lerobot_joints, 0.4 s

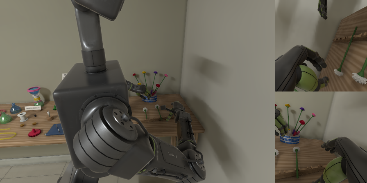R joints 45 -8 -74 69 57 -19 10, 404 316 116, -11 65 -75, 56 67 49, 96, tips 15 -12 123, 21 106 124, 4 106 125, -13 107 122, -28 104 102. L joints -25 28 58 98 -88 68 88, 311 558 112, 56 19 -81, -73 58 -36, 20, tips 15 -29 124, 24 -64 126, 7 -64 126, -10 -40 66, -21 -39 60. Torso joints 457. Base. Camera 63 -461 637, 16 90 -41, 98 -19 -4
{"right_j1.pos": 44.6, "right_j2.pos": -7.8, "right_j3.pos": -73.6, "right_j4.pos": 68.5, "right_j5.pos": 57.3, "right_j6.pos": -19.1, "right_j7.pos": 9.6, "right_grip.pos": 100, "right_thumb_x.pos": 15.0, "right_thumb_y.pos": -12.0, "right_thumb_z.pos": 123.1, "right_index_x.pos": 21.1, "right_index_y.pos": 105.6, "right_index_z.pos": 124.2, "right_middle_x.pos": 4.0, "right_middle_y.pos": 106.3, "right_middle_z.pos": 125.3, "right_ring_x.pos": -12.5, "right_ring_y.pos": 106.7, "right_ring_z.pos": 121.6, "right_little_x.pos": -28.1, "right_little_y.pos": 104.4, "right_little_z.pos": 102.2, "left_j1.pos": -25.1, "left_j2.pos": 27.7, "left_j3.pos": 58.0, "left_j4.pos": 98.4, "left_j5.pos": -88.2, "left_j6.pos": 68.0, "left_j7.pos": 88.0, "left_grip.pos": 21, "left_thumb_x.pos": 14.7, "left_thumb_y.pos": -29.3, "left_thumb_z.pos": 124.2, "left_index_x.pos": 24.1, "left_index_y.pos": -64.2, "left_index_z.pos": 125.8, "left_middle_x.pos": 6.5, "left_middle_y.pos": -64.5, "left_middle_z.pos": 125.8, "left_ring_x.pos": -10.2, "left_ring_y.pos": -40.2, "left_ring_z.pos": 66.1, "left_little_x.pos": -21.2, "left_little_y.pos": -39.4, "left_little_z.pos": 59.5, "t1.pos": 456.9, "forward.pos": 0.0, "left.pos": 0.0, "turn_left.pos": 0.0}

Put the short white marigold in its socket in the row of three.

{"right_j1.pos": 44.6, "right_j2.pos": -7.8, "right_j3.pos": -73.6, "right_j4.pos": 68.5, "right_j5.pos": 57.2, "right_j6.pos": -19.2, "right_j7.pos": 9.7, "right_grip.pos": 100, "right_thumb_x.pos": 14.9, "right_thumb_y.pos": -12.0, "right_thumb_z.pos": 123.1, "right_index_x.pos": 21.1, "right_index_y.pos": 105.6, "right_index_z.pos": 124.3, "right_middle_x.pos": 3.9, "right_middle_y.pos": 106.3, "right_middle_z.pos": 125.3, "right_ring_x.pos": -12.6, "right_ring_y.pos": 106.7, "right_ring_z.pos": 121.6, "right_little_x.pos": -28.2, "right_little_y.pos": 104.3, "right_little_z.pos": 102.2, "left_j1.pos": -27.2, "left_j2.pos": 25.0, "left_j3.pos": 58.5, "left_j4.pos": 99.3, "left_j5.pos": -86.0, "left_j6.pos": 68.4, "left_j7.pos": 102.5, "left_grip.pos": 22, "left_thumb_x.pos": 14.7, "left_thumb_y.pos": -28.9, "left_thumb_z.pos": 124.2, "left_index_x.pos": 24.1, "left_index_y.pos": -64.8, "left_index_z.pos": 125.8, "left_middle_x.pos": 6.5, "left_middle_y.pos": -64.5, "left_middle_z.pos": 125.8, "left_ring_x.pos": -10.3, "left_ring_y.pos": -40.2, "left_ring_z.pos": 66.1, "left_little_x.pos": -20.8, "left_little_y.pos": -39.4, "left_little_z.pos": 59.7, "t1.pos": 456.9, "forward.pos": -0.2, "left.pos": -0.1, "turn_left.pos": 0.0}
